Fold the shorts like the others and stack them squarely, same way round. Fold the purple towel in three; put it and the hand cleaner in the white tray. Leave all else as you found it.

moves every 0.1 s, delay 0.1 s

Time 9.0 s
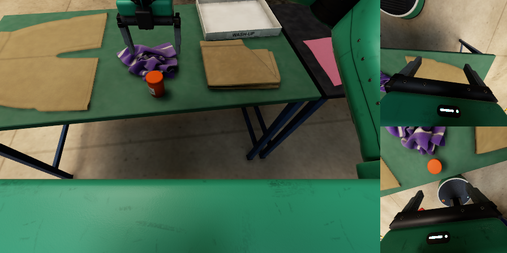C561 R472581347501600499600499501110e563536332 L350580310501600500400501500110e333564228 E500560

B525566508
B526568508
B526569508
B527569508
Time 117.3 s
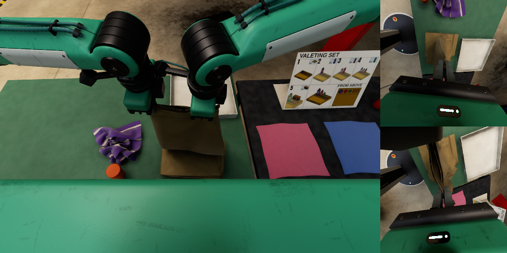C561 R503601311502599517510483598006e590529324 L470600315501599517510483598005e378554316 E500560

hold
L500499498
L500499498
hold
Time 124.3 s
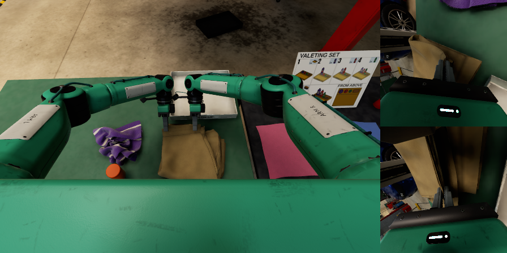C561 R500688346500576435499565576006e555598323 L467687346501576436499564576005e412603318 E500560

hold
hold
hold
hold
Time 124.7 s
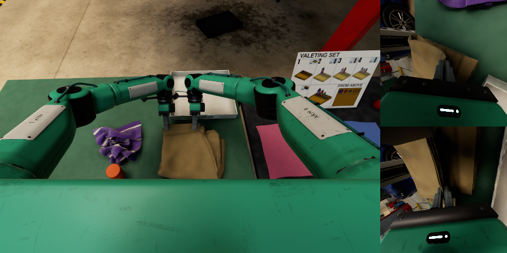C561 R500689347501576436499564576006e553599322 L467688347501577436499564577005e413603318 E500560

hold
R501499499
L500499499
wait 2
R502501503502500500500 L500502503502500500500
R502504507504500500500 L500504508503500500500
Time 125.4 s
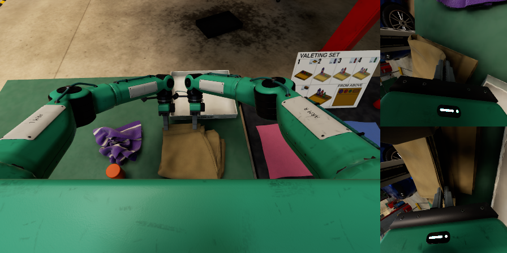C561 R500689348501577436499564577006e553599322 L467688348501577436499564577005e413603318 E500560

R502505508504500500500 L501505510504500500500
R502505508504500500500 L501505510504500500500
R501505507504500500500 L500505508504500500500
R501504506503500500500 L500504506503500501500
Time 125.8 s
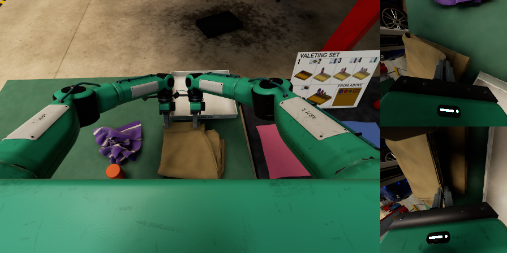C561 R500692352500581441499559581006e551600322 L468691352501580441499559580005e416603318 E500560

R501504505503500499500 L499504505503500501500
R501503505503500499500 L499504505503500500500
R501501502502499500500
R501500500
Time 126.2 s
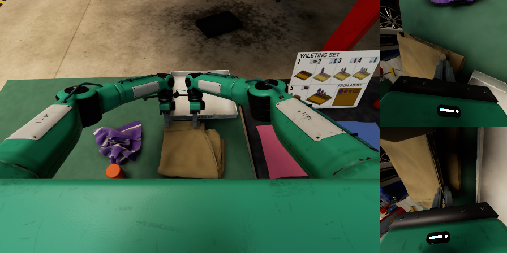C561 R500694354501582443499557582006e549600321 L467693354501582443499557582005e417604318 E500560

hold
hold
L500499499
R501498498500500500512 L500499498500500500513
R501498496 L500498496
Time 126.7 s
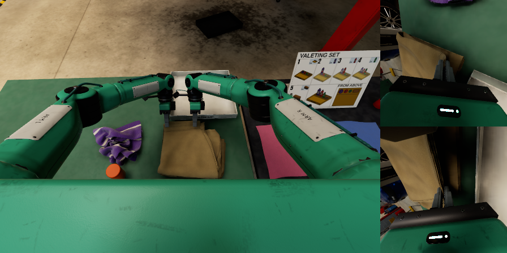C561 R500694354501582443499557582006e549600321 L467693354501583444499556583006e417604318 E500560

R501497495500500500519 L500497495500500500517
R500496494 L501496494
R500496494 L501496495
R501497495 L501497496
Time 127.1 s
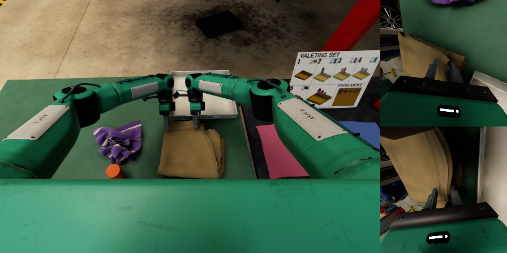C561 R500693353501582443499557582032e552600322 L467692353501582443499557582032e415603318 E500560

R501497500502500500503 L501497501502500500504
R500495510506500500500e497492504 L500495509506500500500e501493505
R500492518509500500500 L500492516509500501500
R500488521512500500500 L500489519511500501500
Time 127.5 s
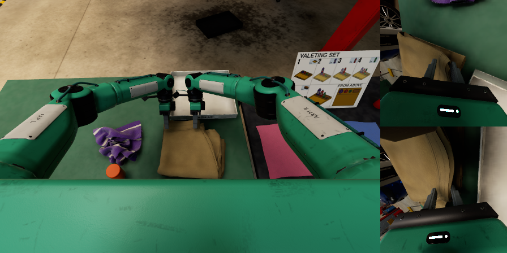C561 R500692355501585448499552585035e553596324 L467691355501586448499552586036e413600319 E500560

R500484519513500500505 L500485518512500500504
R501478514512500500500 L500479514512500500500
R500473507510500500504 L500473508511500500505
R500466499511500501500e527470509 L500466499512500500500e474478502
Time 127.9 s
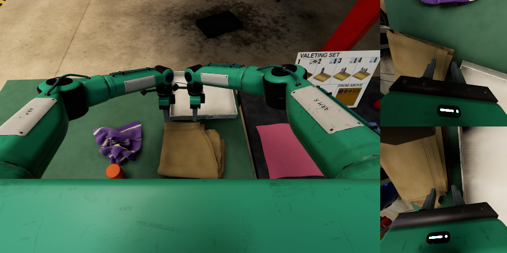C561 R500685363501593464499536593045e562587327 L467684363500593464499536593045e406594320 E500560

R500466493511500501500e528468507 L500465493511500500500e473477500
R501478493507500500500 L501478493506500500500
hold
hold
